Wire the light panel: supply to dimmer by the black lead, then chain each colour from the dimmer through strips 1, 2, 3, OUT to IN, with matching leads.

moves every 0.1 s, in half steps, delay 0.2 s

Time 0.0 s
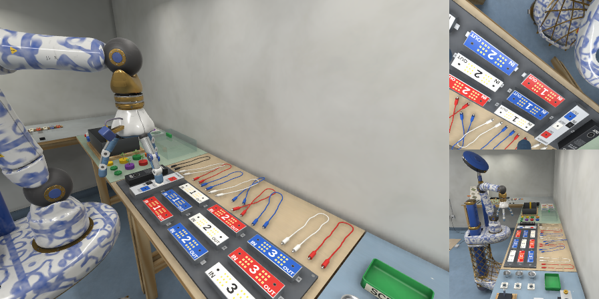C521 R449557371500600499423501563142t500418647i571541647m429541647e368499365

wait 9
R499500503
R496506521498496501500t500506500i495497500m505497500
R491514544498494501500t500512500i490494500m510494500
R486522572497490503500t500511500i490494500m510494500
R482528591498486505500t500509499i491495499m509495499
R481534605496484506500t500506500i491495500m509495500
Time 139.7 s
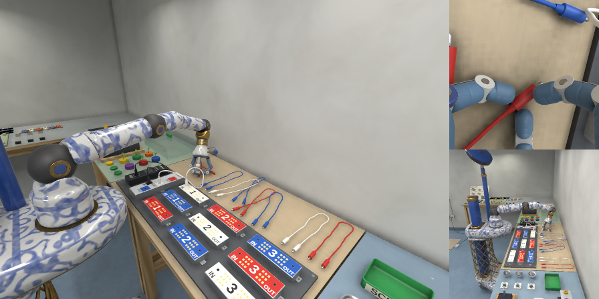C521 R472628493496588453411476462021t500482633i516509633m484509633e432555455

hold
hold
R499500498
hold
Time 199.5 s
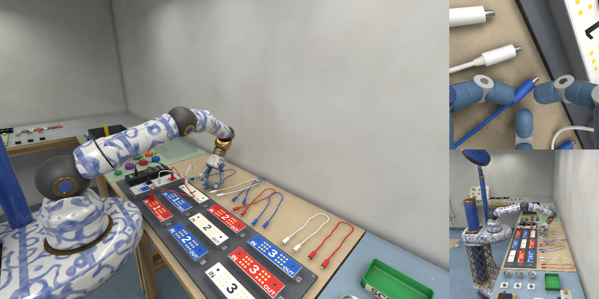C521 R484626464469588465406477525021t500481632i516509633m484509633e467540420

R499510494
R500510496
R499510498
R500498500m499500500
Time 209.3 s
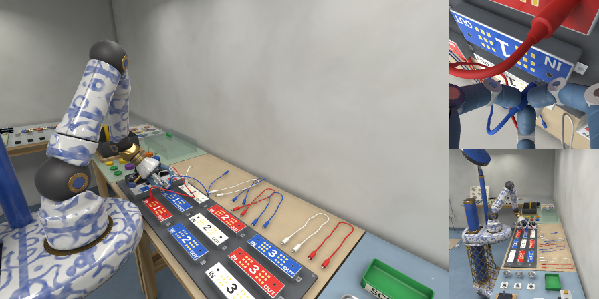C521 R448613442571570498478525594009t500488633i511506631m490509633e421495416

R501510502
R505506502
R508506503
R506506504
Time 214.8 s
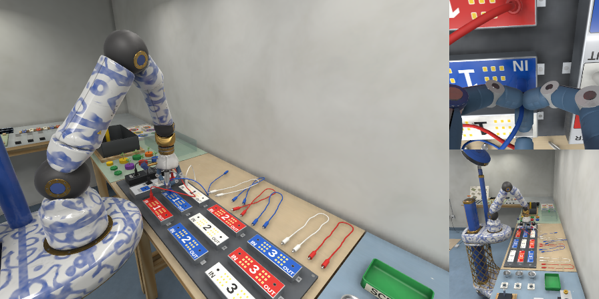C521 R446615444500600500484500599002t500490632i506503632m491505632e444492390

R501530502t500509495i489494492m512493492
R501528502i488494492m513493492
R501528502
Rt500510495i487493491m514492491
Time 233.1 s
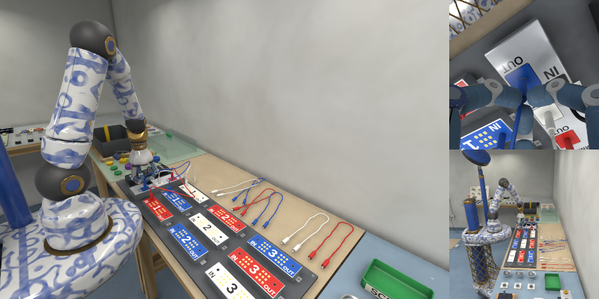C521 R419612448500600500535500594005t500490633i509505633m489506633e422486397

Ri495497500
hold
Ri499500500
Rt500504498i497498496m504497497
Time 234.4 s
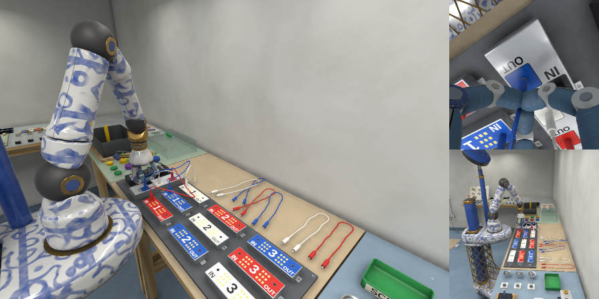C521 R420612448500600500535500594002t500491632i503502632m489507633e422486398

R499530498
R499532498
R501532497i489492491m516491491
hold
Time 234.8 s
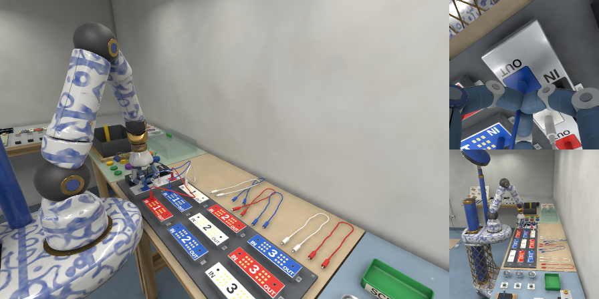C521 R419614448501600500535499594003t500491630i502503630m486507631e422487400

hold
hold
hold
hold
R507526497
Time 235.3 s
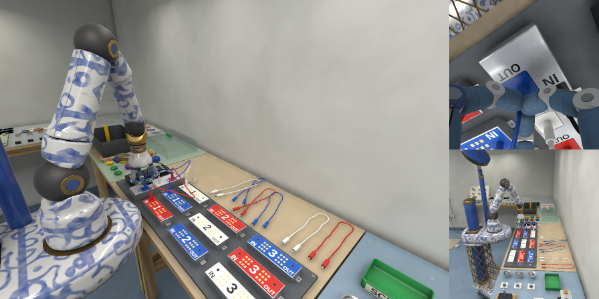C521 R418615449501600500535499594000t500492629i502503629m490508629e422487400

R507524497t500508497i490492493m512491494
R507522497t500503500i497496497m507494497
R509518496t500494502i508502501m498499501
R509516496t500489503i515507503m493502503
R509512496t500488504i517508504m491503504
R505506498t500488506m488504506
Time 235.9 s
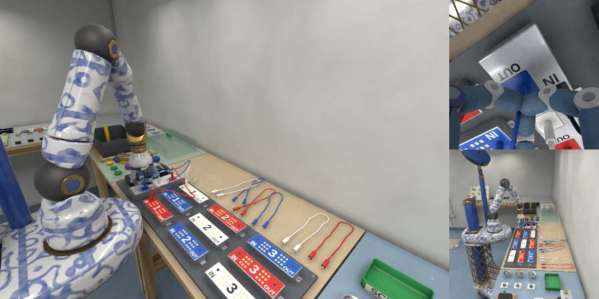C521 R419615449501600500535500594004t500488627i506504629m491507627e423487400

Ri505502502m486504508
R503500497t500499501m484505509
R504494498t500503499m490503507
R501480502t500504500i498499500m489503508
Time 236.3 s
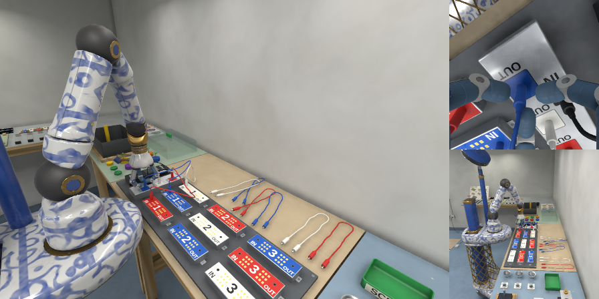C521 R419615449500600500535500594022t500477633i518510633m490508628e423487400

R495466509t500503500
R487456515m500499500
R484452518m503499498
R482446523m504499498
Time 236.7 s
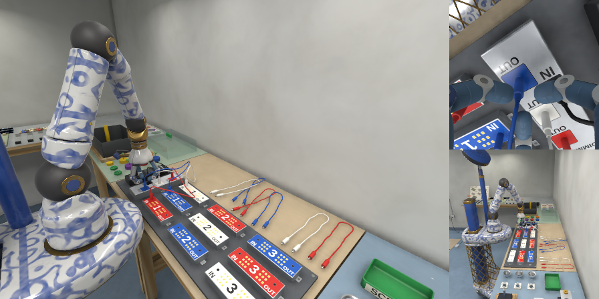C521 R418609450500600500535500594024t500481633i516509633m480511635e421485396

R482446523
R486454517
R493466510
R499482503
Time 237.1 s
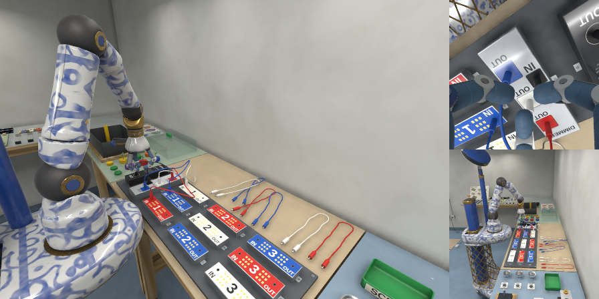C521 R415597455500600500535500594022t500481633i516509633m483510633e417483392

hold
hold
hold
B500497500
B500489500
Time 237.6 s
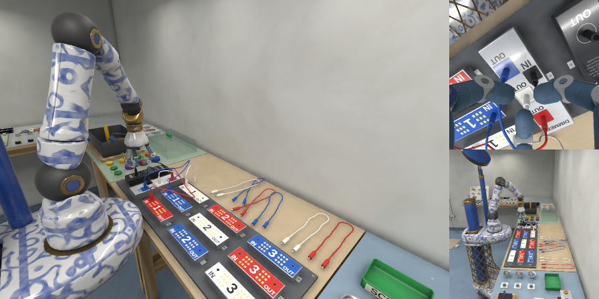C521 R415596455500600500535500594022t500481633i516509633m484510633e416483391

B500477500
B500466500
B500457500
B500450500
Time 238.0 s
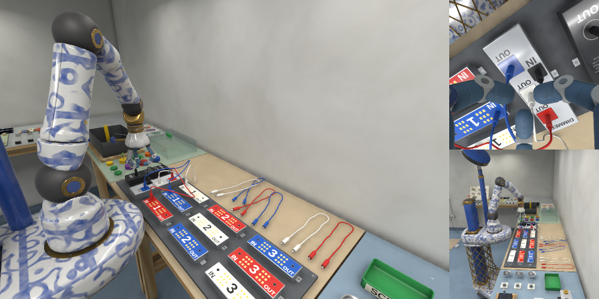C521 R419596450500600500535500594022t500481633i516509633m484510633e422483385

B500445500
B500444500
B500444500
R498500501 B500446500
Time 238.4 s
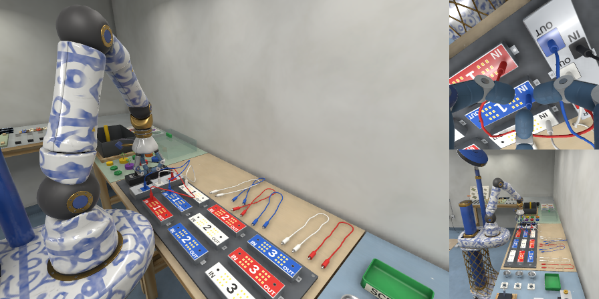C521 R433596434500600500535500594022t500481633i516509633m484510633e437483369

B500452500
B500460500
B500469500
B500480500
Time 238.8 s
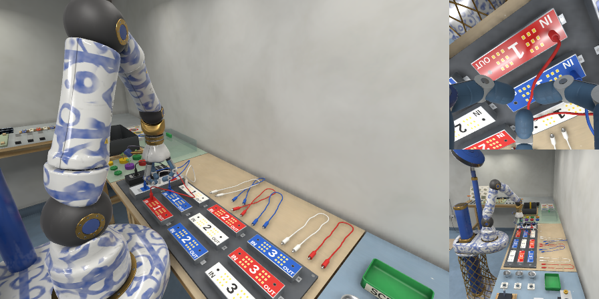C521 R447596418500600500535500594022t500481633i516509633m484510633e450483354

B500492500
hold
hold
hold
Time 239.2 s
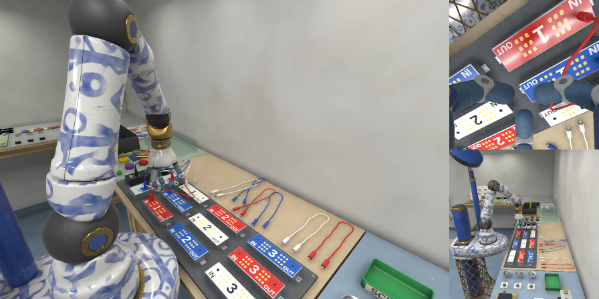C521 R452596413500600500535500594022t500481633i516509633m484510633e453483350

hold
hold
R520498515499486503500
R541494532499472507500
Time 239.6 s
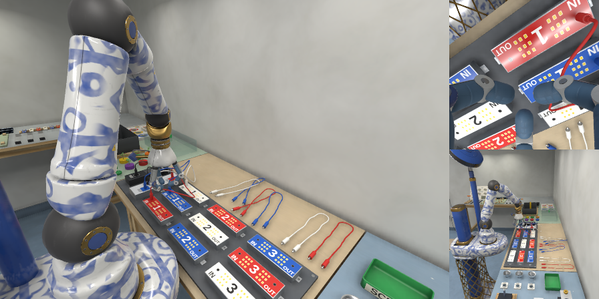C521 R452596414500600500535500594022t500481633i516509633m484510633e453483350

R568492553497456512500
R582492564498442516500
R595492574499434518500
R601494577502432519500
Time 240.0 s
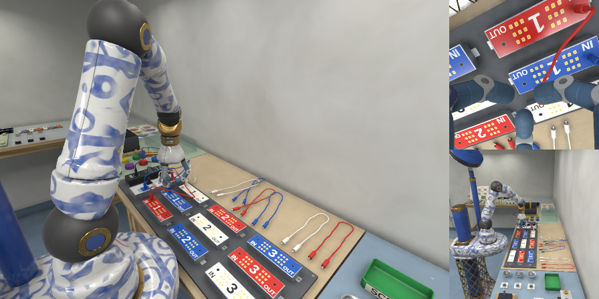C521 R461595421494600497512504599022t500481633i516509633m484510633e465488357

R602510575505430520500
R602532570507428521500
R601546569510428522500
R598554566513432523500
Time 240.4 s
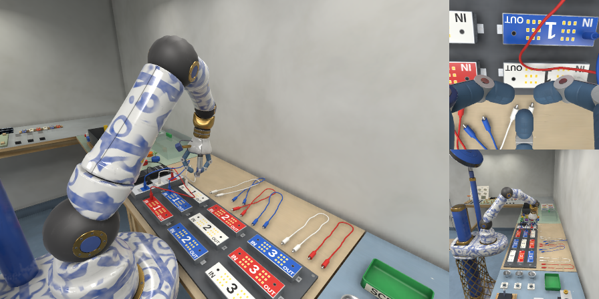C521 R482595436483598492463501593022t500481633i516509633m484510633e484504369

R590566558514440520500
R574578548512450517500
R536586527505472515500
R501584506498490514500
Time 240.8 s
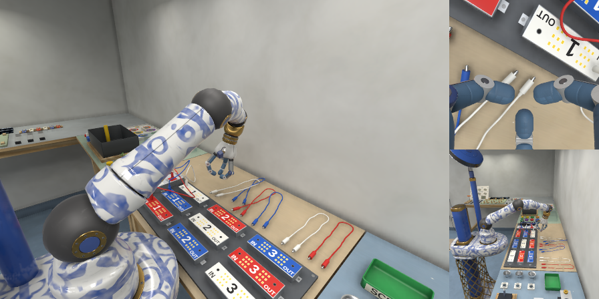C521 R501608448471595487426486566022t500481633i516509633m484510633e496532383

R477560493492498517500
R470532487493500519500
R479510492495500513500
hold
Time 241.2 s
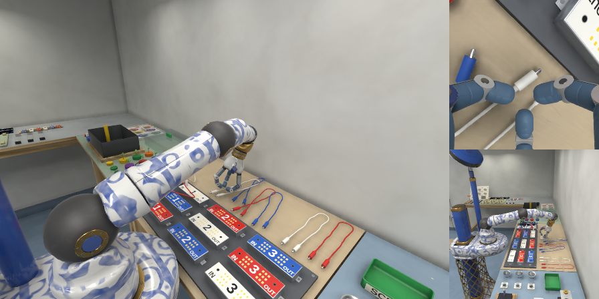C521 R501622449461590482423479560022t500481633i516509633m484510633e498546387

hold
hold
R498508501
R498518501
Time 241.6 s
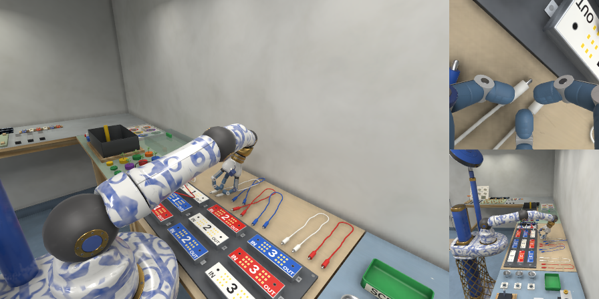C521 R499623448457588481424476561022t500481633i516509633m484510633e498547387

R500520500
R503516497502500499500
R505510491
R507506486
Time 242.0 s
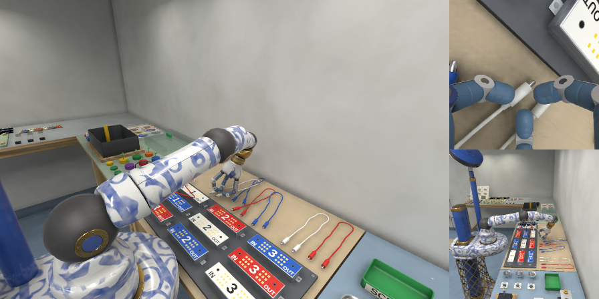C521 R499626448457588480424476561022t500481633i516509633m484510633e498548387

R508502483499496498500
R508500483500492500500
R503496492500494500500
R500492500
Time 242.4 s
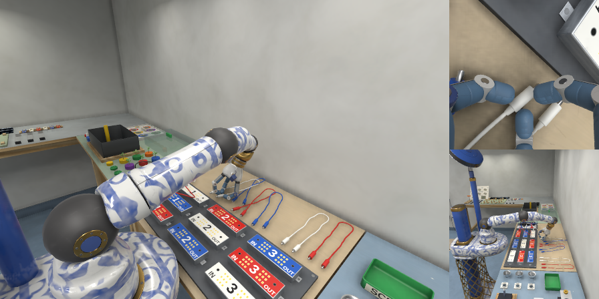C521 R500627446458589480423477559022t500481633i516509633m484510633e499547385

R498490505
R497492503
R499494503
hold
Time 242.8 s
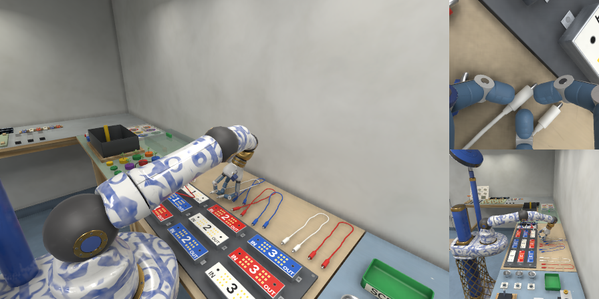C521 R500626446458589479422477558022t500481633i516509633m484510633e499546386

hold
hold
R500502500500498500500
R502506499498496501500
R502510499498494501500
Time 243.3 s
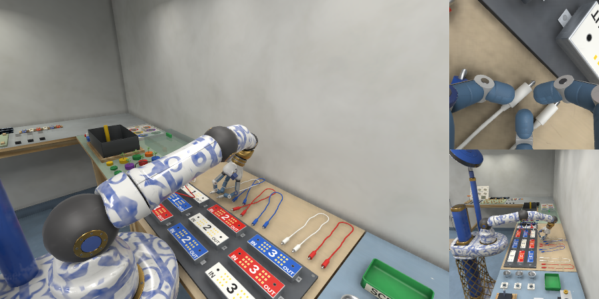C521 R500625446458589479422477558022t500481633i516509633m484510633e499546386

R503510501
R500510500
R500510500
R500510500
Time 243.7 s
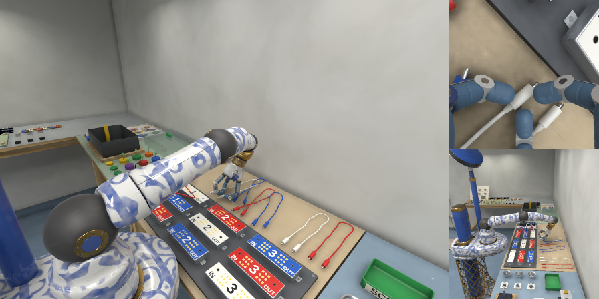C521 R501627446459588477420477556022t500481633i516509633m484510633e498549387

R500498500
hold
hold
R500500500
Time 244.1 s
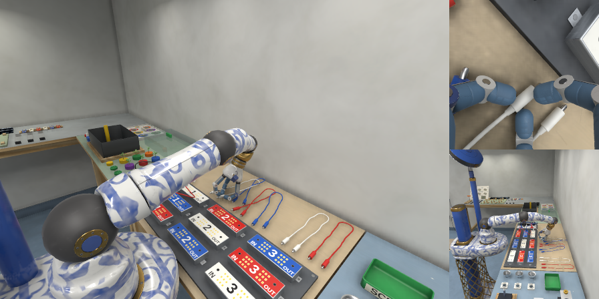C521 R501628446459588477420477556021t500482632i516509633m484510633e498549388

hold
hold
R502506499
R502512499
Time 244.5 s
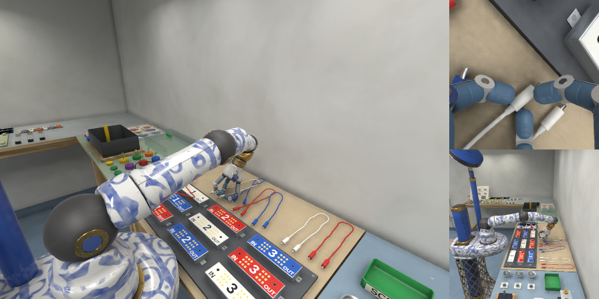C521 R501628446459588477420477556021t500482633i516509633m484510633e498549388

R500512500
Rt500498501
Rt500497501
R501506497501500502500t500497501
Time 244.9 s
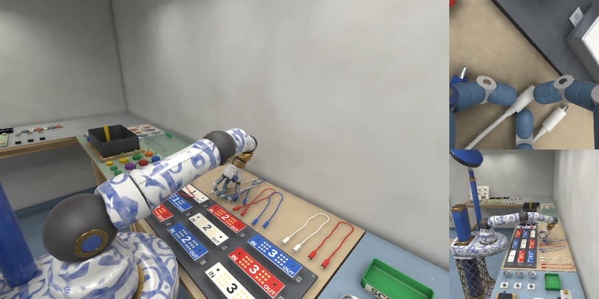C521 R501629446459588477420477556020t500483632i516509633m485510632e498550388

hold
Rt500497502
Rt500501502i497499500m501498501
R501510497t500504501i495498500m503497500
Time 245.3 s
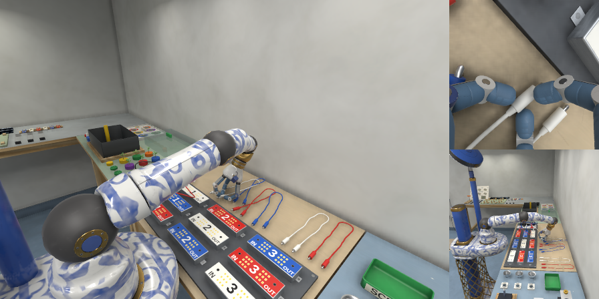C521 R501629446459589478420477556020t500482632i516509633m485510632e498550388

R501512497i495497500
R500514500t500504500
R500514500t500503500m499500500
R500516500
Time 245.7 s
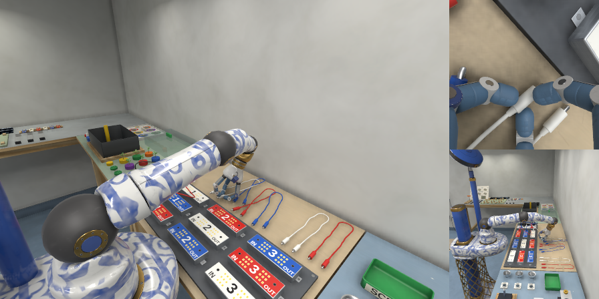C521 R501629446459588478420477555015t500486632i515509633m487508632e498550388

Rt500499500
hold
hold
Rt500502499i497498499m502498499
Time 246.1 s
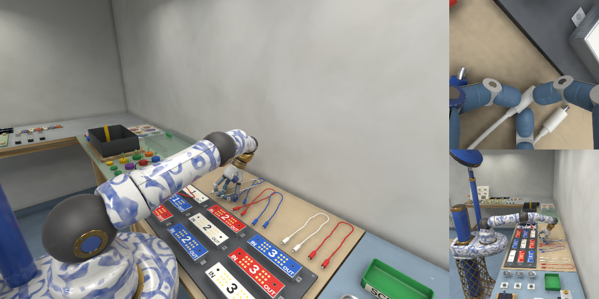C521 R501629446458588478420476556015t500487632i515509632m486508632e498551388

Rt500504498i494497497m505497497
Rt500507497i491495495m508495495
R500516500t500506497
Ri494496498m507494495
Ri496497499
hold
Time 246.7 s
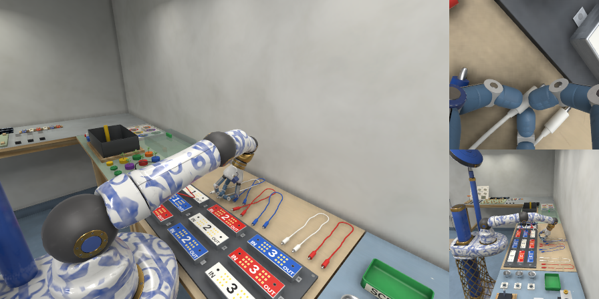C521 R501629446459588478420477556008t500490631i509506627m488510631e498550388

hold
R497504499i500500502
R497492499i501500503m506494496
R497482499m505494496
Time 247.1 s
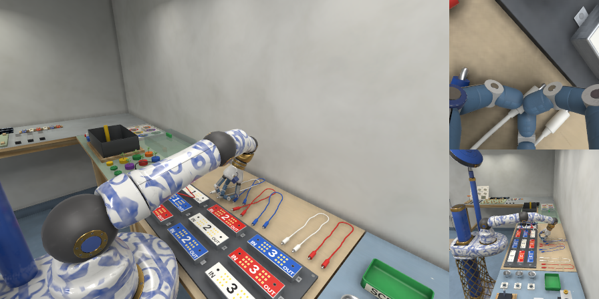C521 R501629446459589478420477556006t500490632i507504626m488510631e498550388

R499472498t500503498i502501503m504495497
R500468500t500502498m503496497
R500470500m503496498
R500482500
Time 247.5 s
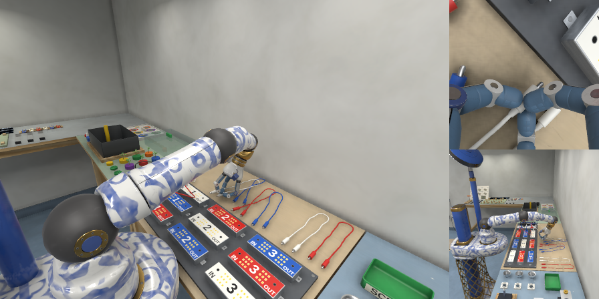C521 R501624446459588478420477556008t500489632i508505628m488509632e498547387

hold
R500500500
hold
R502494499502500499500
